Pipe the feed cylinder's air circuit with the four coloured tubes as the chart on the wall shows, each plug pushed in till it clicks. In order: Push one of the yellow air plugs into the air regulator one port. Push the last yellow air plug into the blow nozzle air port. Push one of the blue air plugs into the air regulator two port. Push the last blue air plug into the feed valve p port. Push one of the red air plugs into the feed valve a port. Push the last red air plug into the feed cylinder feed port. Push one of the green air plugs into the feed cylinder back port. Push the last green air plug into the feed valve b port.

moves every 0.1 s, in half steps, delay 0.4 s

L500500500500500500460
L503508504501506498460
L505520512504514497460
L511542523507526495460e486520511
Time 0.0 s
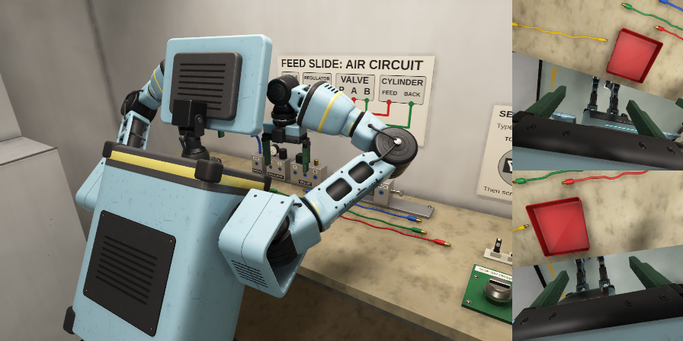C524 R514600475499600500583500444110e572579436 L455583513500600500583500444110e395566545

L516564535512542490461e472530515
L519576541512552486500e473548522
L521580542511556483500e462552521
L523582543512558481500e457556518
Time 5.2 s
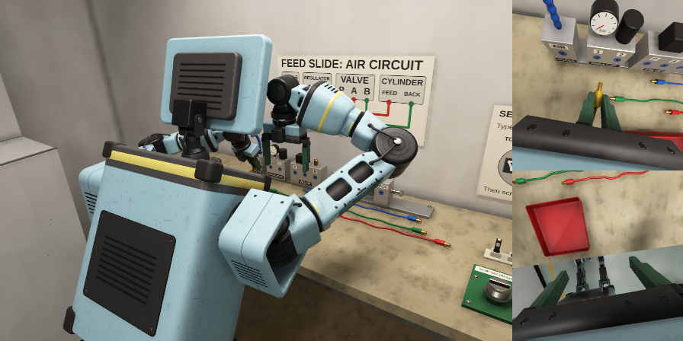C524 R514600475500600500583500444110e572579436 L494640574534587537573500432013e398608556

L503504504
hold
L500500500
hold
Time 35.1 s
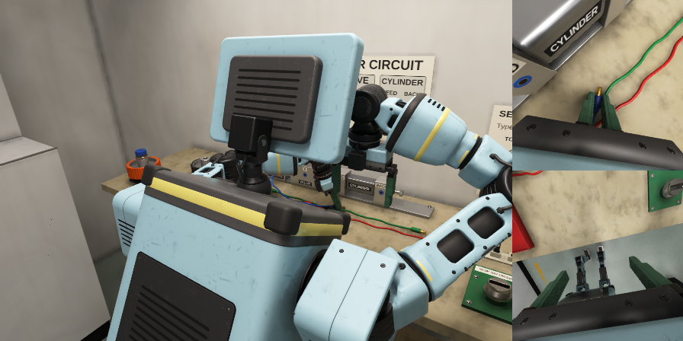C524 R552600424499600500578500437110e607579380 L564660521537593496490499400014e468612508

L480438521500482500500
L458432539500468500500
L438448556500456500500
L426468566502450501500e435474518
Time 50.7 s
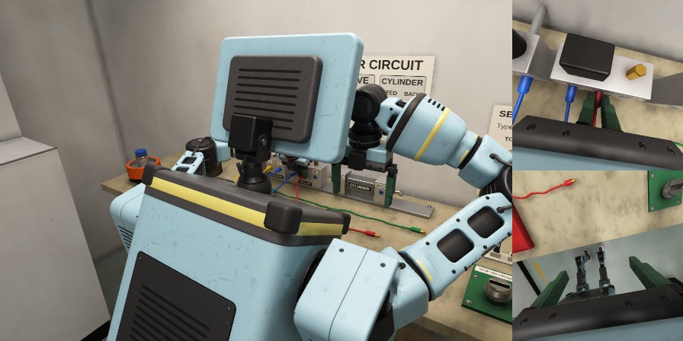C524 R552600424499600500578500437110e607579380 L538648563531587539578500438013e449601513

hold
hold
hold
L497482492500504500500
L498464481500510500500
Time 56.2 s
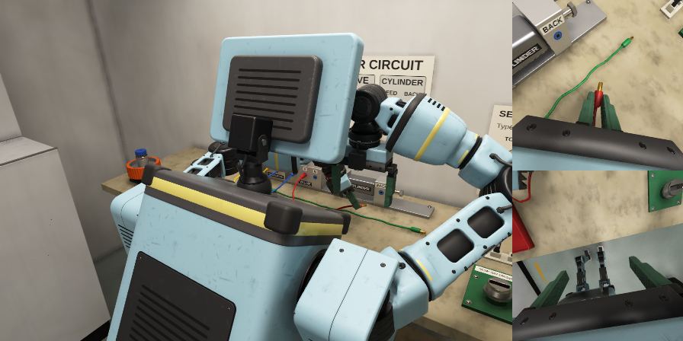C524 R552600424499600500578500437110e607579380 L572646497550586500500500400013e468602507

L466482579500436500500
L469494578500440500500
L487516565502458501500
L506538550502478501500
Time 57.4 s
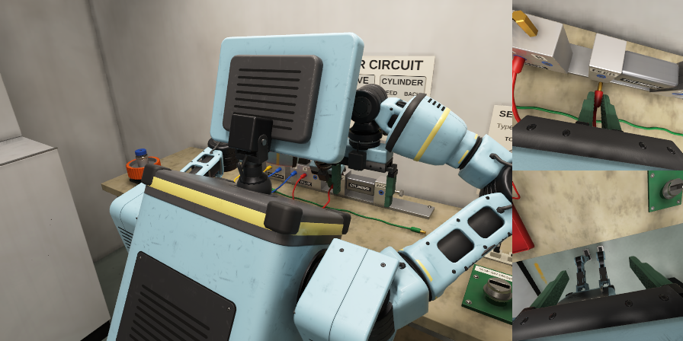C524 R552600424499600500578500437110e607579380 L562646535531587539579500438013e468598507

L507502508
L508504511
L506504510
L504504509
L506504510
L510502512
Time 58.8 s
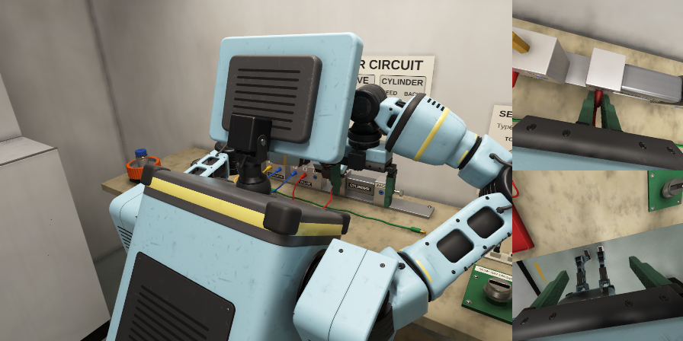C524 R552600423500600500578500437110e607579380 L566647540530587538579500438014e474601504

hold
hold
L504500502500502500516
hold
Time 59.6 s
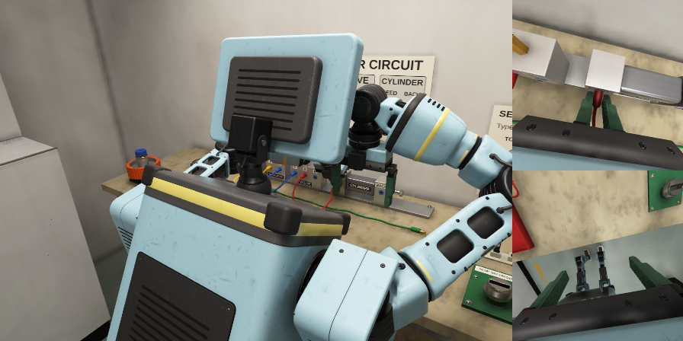C524 R552600424499600500578500437110e607579380 L566647541530587539578500438025e474599505

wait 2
R509508509501506498460e501492489
R521516520504516497460e501484476
R539528538507528495460e500478469
R554538552509538491460e503492481
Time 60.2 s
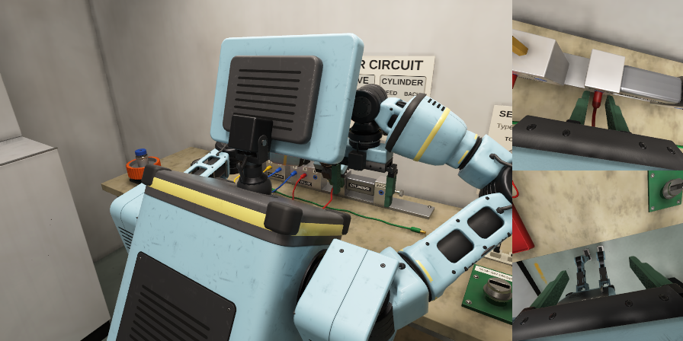C524 R552600424499600500578500437110e607579380 L566648541531587539578500438029e474599505

R562542559511544488463
R568546561509546487500
R568546561507546486500
R566548560508546484500
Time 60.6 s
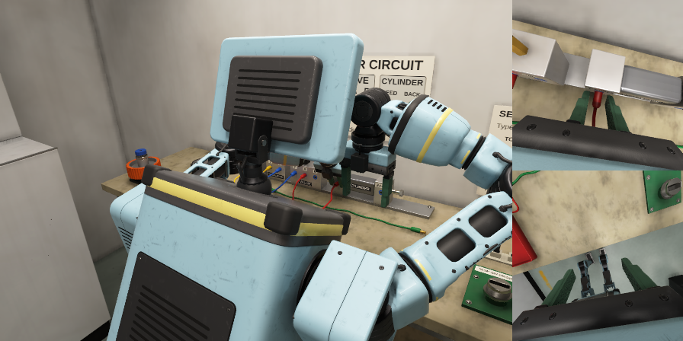C524 R557604428502600502570500428077e607576376 L566648541531587539578500438029e474599505

R566548560506546483500
R567546559504546484500e489506535
R567546559504548484500
R567546559502548483500
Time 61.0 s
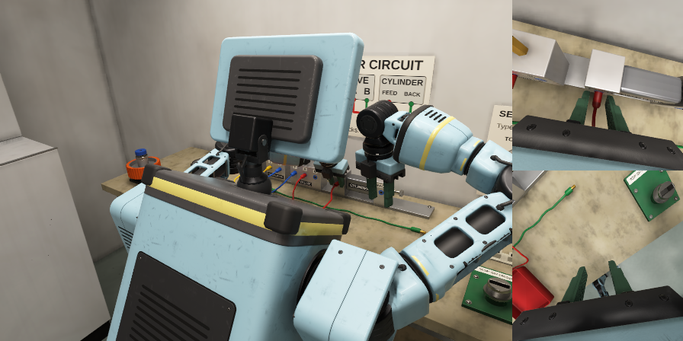C524 R572614442513599506541500409040e608579377 L566648541531587539578500438029e474599505

R565548558500546482500
R565546558500546482500
R564546555499546484500
R562546554497546485500
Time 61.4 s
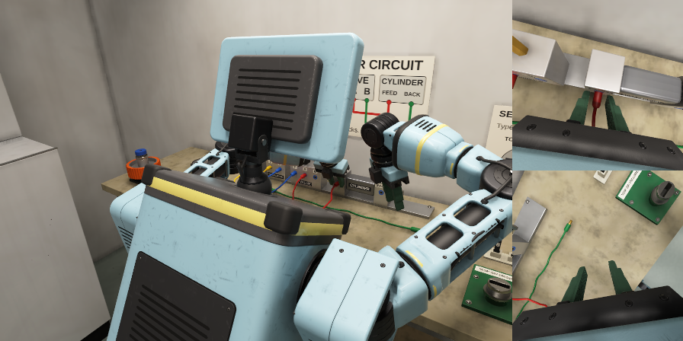C524 R586624455527596501507499400040e606581385 L566647541531587539578500438029e474599505

R556544549494540486500e452526572
R549542545495536488500
R543542540496532489500
R535550533496526491500
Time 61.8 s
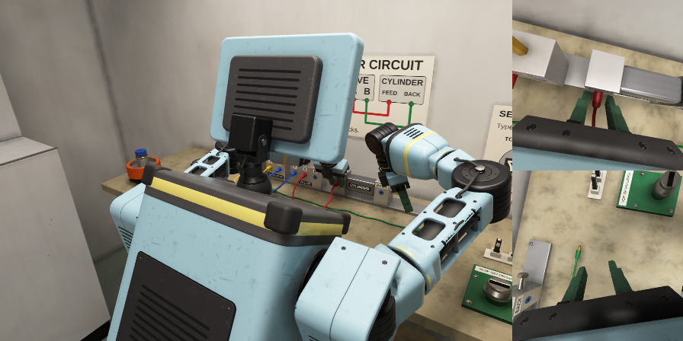C524 R601634467536592489471500404040e600587398 L566647541531587539578500438029e474599505

R524552523496518494500
R510540512
R501524503501502498500
R500512500
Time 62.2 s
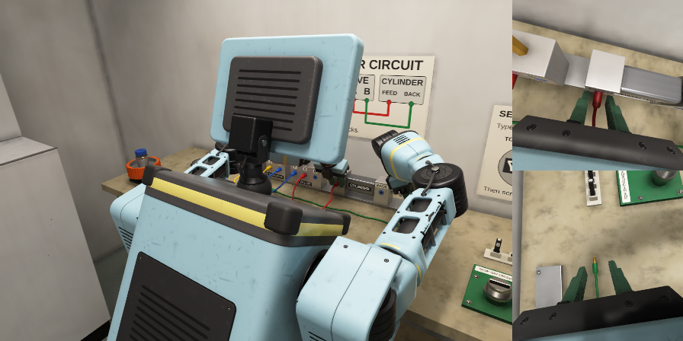C524 R612644477539588474445499416040e589594414 L566647541531587539578500438029e474599505

hold
hold
hold
hold
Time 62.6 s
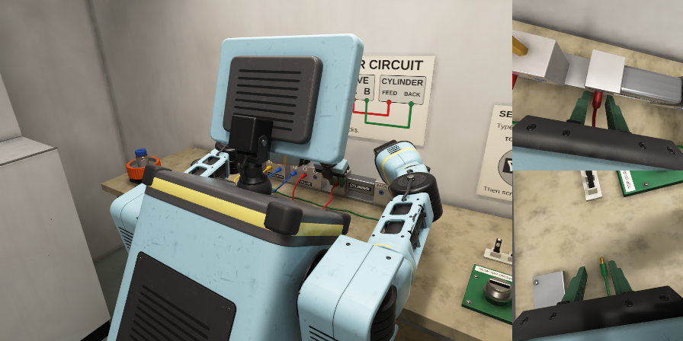C524 R616652480539587469438500421040e583601420 L566647541531587539578500438029e474600505

R492516498500502500500
R487530495500504500500
R488540496
R494540499
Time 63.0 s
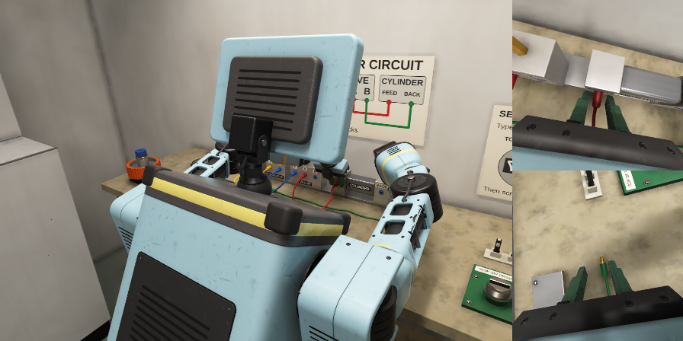C524 R616653480539587469438500421040e583601420 L566647541531587539578500438029e474600505

R496532498
R498520499500500500460
hold
hold
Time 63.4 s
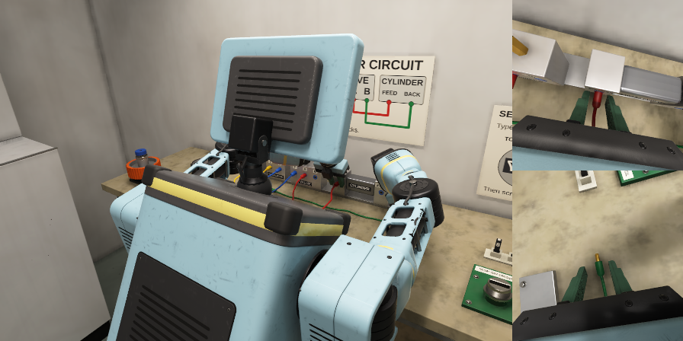C524 R614659479539587468437500423040e584604420 L566648541531587539578500438029e474600505

hold
hold
hold
hold
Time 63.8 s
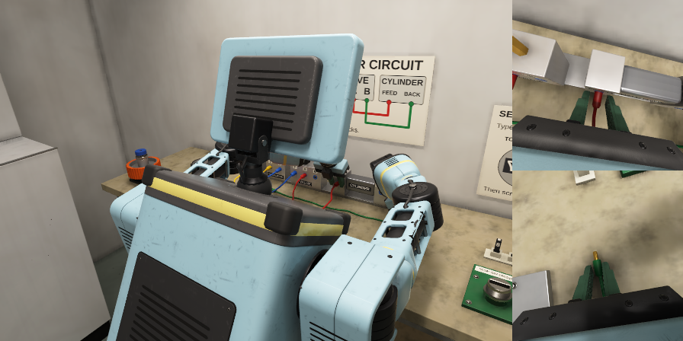C524 R613663479539587468436500423014e584607420 L566647541531587539578500438029e474599505

hold
R505490494 L496484495500496500500
R514478487e515478488 L491468491499492502500
R528466467500502500500 L478460491499472502500
R540462448500504500500 L464466491496452503500
R548466437 L457482496494438504500
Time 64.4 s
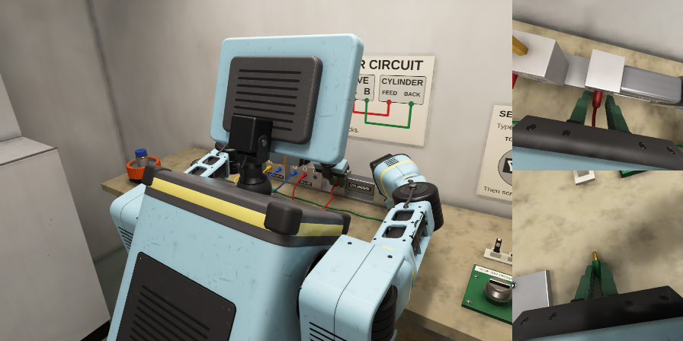C524 R613663479539587469437500423013e584607420 L566647541531587539578500438029e474600505

R550472429500504500500 L453500499494430504510
R551478427500504500500e552476432 L452508502495428502500e517492488
R547484430499504502500e543480434 L453508501495428502500e515496488
R541488438499504502500e535486444 L453506499494428499500e516500490
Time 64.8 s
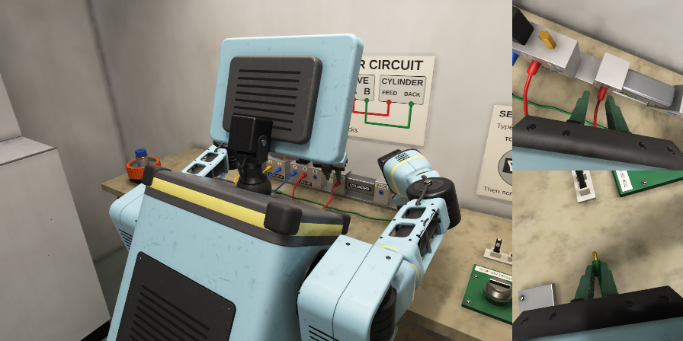C524 R619656472539587468436500423013e591601413 L561640539521588543590500455029e473595504

R534494450 L454510497494428499500e517508493
R523494467500502500500 L456508498494428499500e513508491
R514498480 L457512496494432499500e508510497
R506498492 L466524496496446498500e504516502
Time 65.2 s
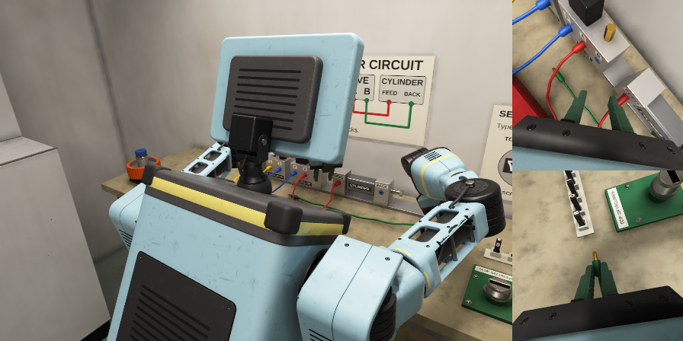C524 R630651457538587467434500425013e603596398 L551640539497590543600500508039e477593502

R502500496 L477536497498462499500e498522504
L487536498498480499500e500520504
L496526500e498514504
L500514500e499506502
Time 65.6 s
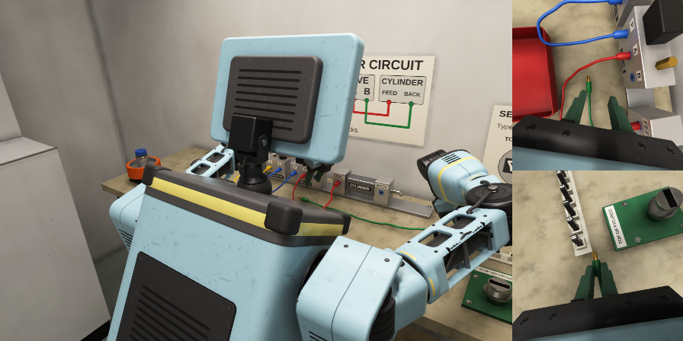C524 R636650448537587467433500426013e607595390 L541643538477592531581500559039e479595501

L500506500500500500500
hold
hold
hold
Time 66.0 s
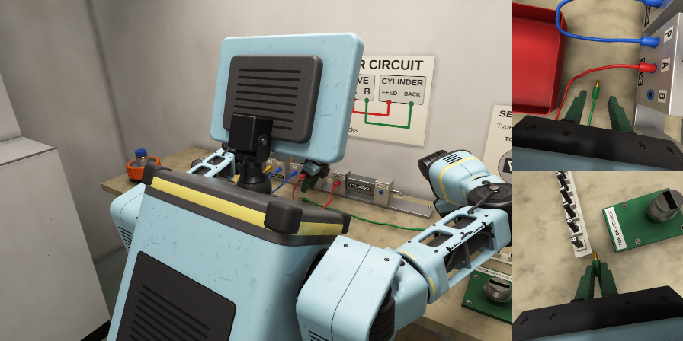C524 R636650448537587467433500426013e608595390 L538650538473593525569500572039e479599501

L497518501504498505500
L495538502509498509500
L494548504512498511500
L494544504512498511500
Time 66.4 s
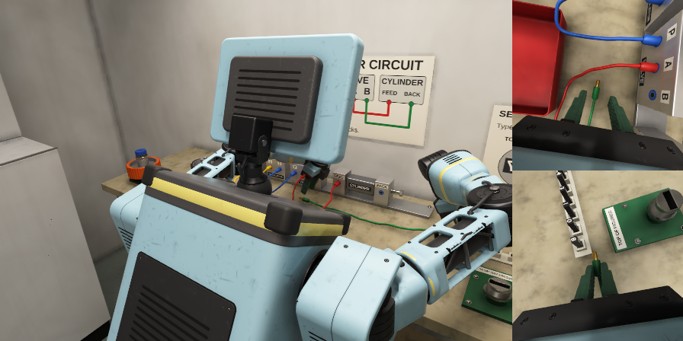C524 R636650448537587467433500426013e608595390 L538650538473593525569501572039e479599502

L495534502509498509500
L497520501504500505460
L498508499
hold
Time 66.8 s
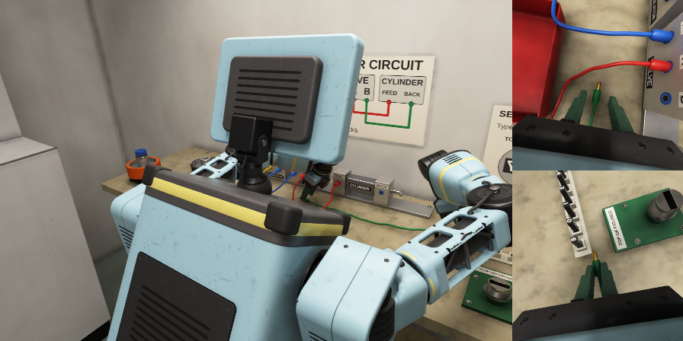C524 R636650448537587467433500426013e608595390 L537658538466589531568500574039e481603501

hold
hold
hold
R491498509500492500500 L499498502500504500500
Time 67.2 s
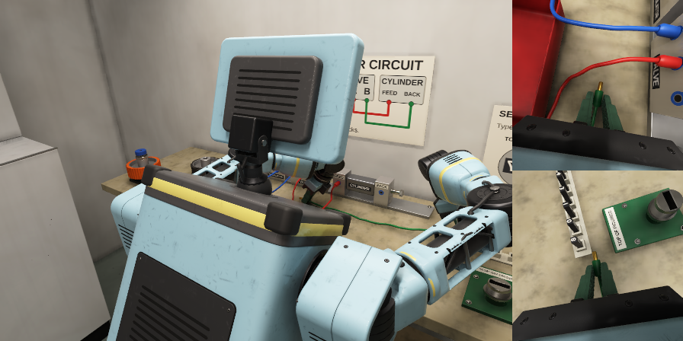C524 R636650448537587467433500426013e608595390 L536661538464587534567499574014e482605500

R480496517500480500500 L502490501500512500500
R463494528500464500500 L504480500501522498500
R450492537500450500500 L504474500501532498500e472472515
R442490544500442500500 L504476502500540500500e465468516
R438490547500440500500 L503478504497544501500
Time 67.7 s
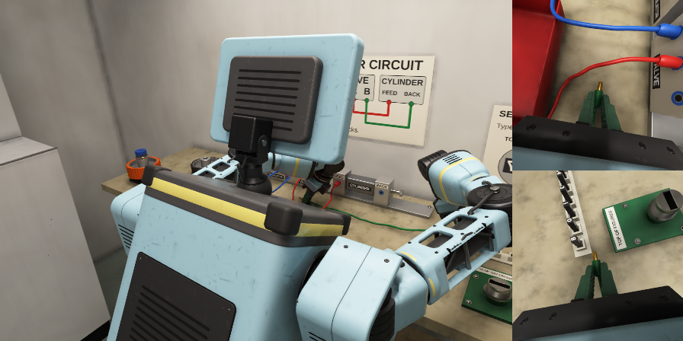C524 R635650448538587467434500425013e607595390 L536661538464587535568499573013e482605500

R436492551500440500500 L503484504497548501500
R437490553500442500500e492484507 L504484505500548500500
R435492557500442500500e488484514 L504486505500548500500
R434492559501442503500 L504486506498548499500
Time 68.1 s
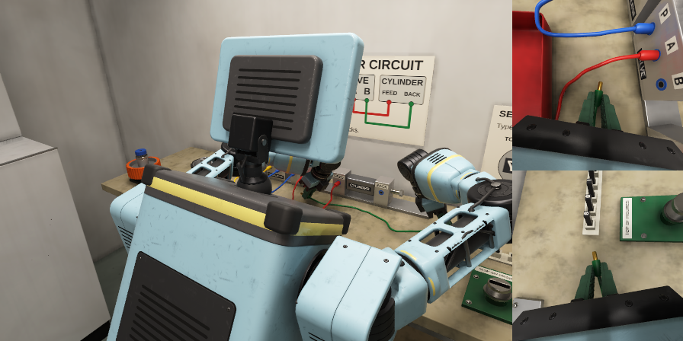C524 R625648456547586482465500406013e607592389 L537656539473586543583499555013e476600503

R435494561501444503500 L503488508498548499500
R435494566500446500500 L503484513500546500500
R436494568500446500500e480496530 L502486514500544500500
R439494572500446500500 L503486515500544500500e457492510
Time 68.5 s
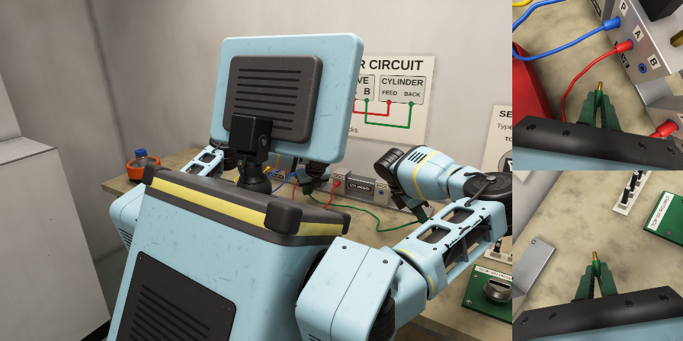C524 R611646468551586505510500400013e605589392 L538653539489586549598500521013e467596507

R448494581502450501500 L503486515500544500500e462492508
R462496588502456501500 L504488518498544499500e462498508
R484506584500468500500 L506492519498542499500
R502508575502480501500 L510490521501538498500
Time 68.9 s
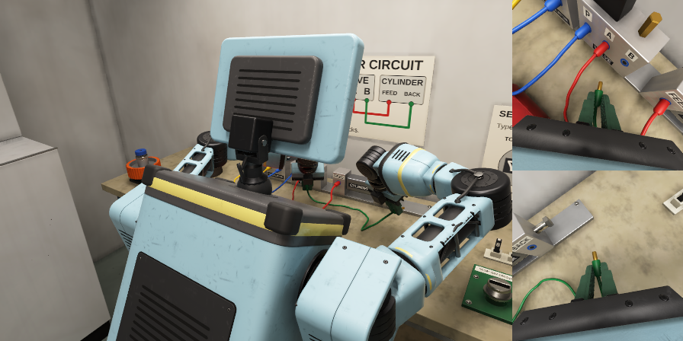C524 R596645482543587525550500413013e602589397 L538650542507587549599500486013e458595510

R510514550502490501500 L512496520500530500500
R514510525 L513498518500522500500
R511506510 L510500512500512500500
L505500507500506500500
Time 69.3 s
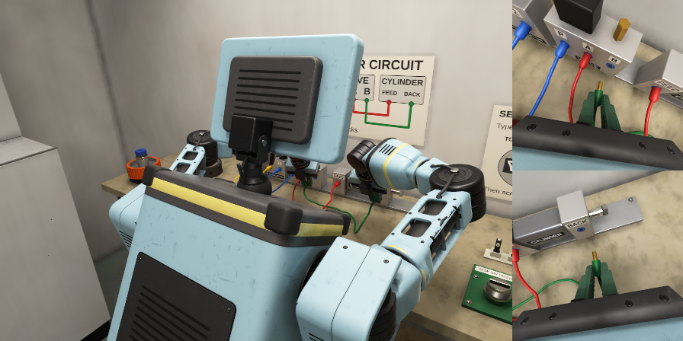C524 R588644501533587538575500434013e595592407 L539647546524587544589499454013e450595512

hold
L502500501
hold
hold
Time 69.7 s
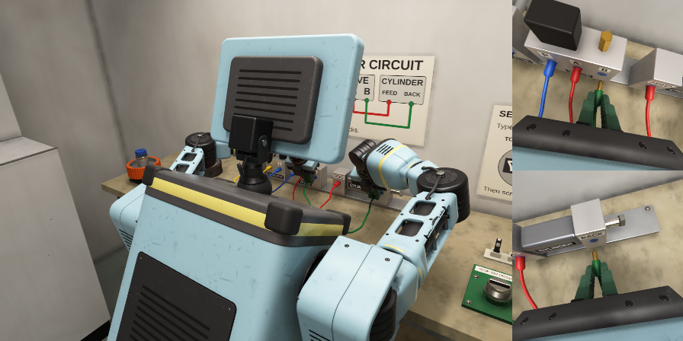C524 R590647508531586540578501438013e592595411 L542647549531587539579499439013e449597513

hold
hold
hold
hold
hold
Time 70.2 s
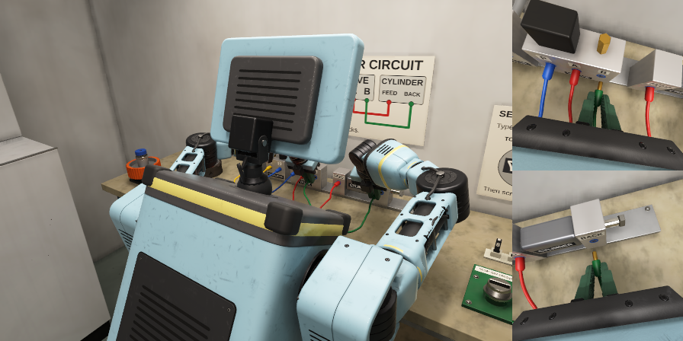C524 R590647508531586540578501438013e592595411 L542647550531587539579499438013e450597512

L502500505
L504502509
L506504510
L506506510
L506504510
L506504510
L510500512
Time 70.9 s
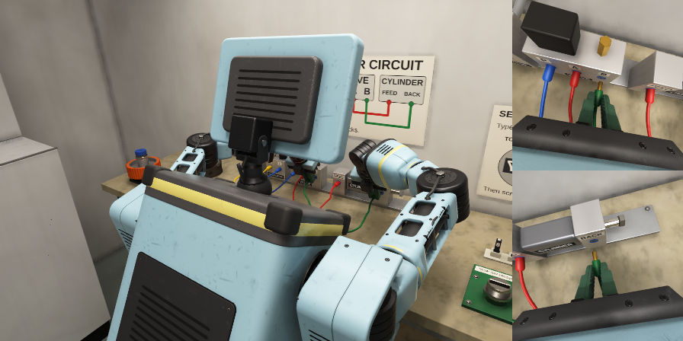C524 R590647508531586540578501438013e592595411 L543647551531587539579499438013e450597512

L512500515
L516500522
L518500522
L514500521
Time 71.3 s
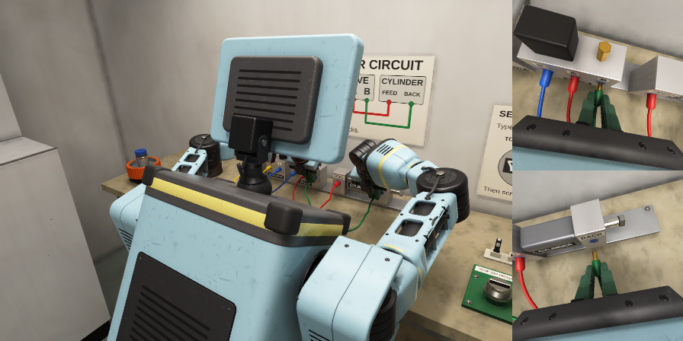C524 R590646508531586540578501438013e592595411 L544648553531587539579499438013e452598512

hold
L506502510
L502502505e495492502
L501502503
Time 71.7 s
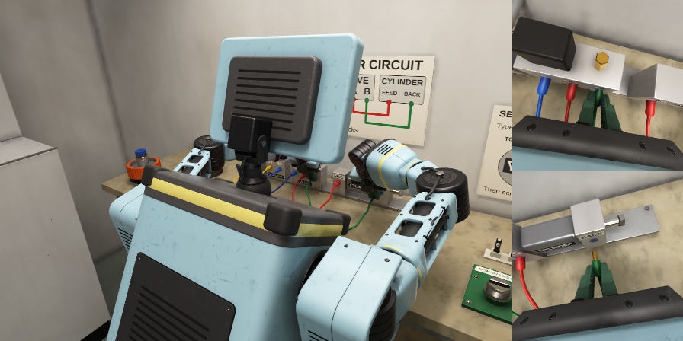C524 R590646508531586540578501438013e592595411 L547647556531587538579499438013e457599511

hold
hold
hold
hold
